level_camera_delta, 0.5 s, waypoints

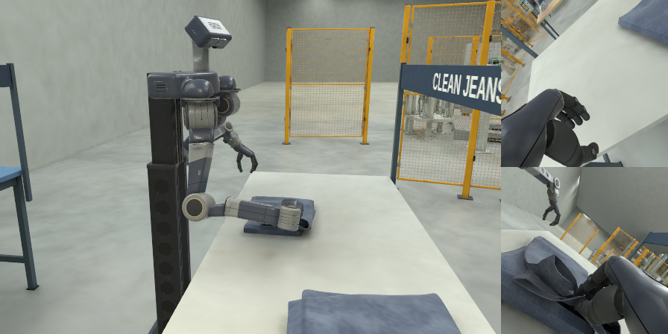R 135 558 1413, 9 78 62, 11 -63 77, 1, tips 15 36 124, 21 52 126, 3 52 127, -13 47 122, -28 49 109. L -21 528 2021, 0 100 -1, -99 0 14, 37, tips 15 -21 124, 21 -73 126, 4 -73 126, -12 -73 122, -28 -75 109. Base. Camera 616, 0 25 97, 100 0 0

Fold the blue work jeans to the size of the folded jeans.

R499503497495500501499t503524489i499490495m502497496r500509501l498508501 L500500500500500500500t500500500i500500499r500500500l500500500 B500500500
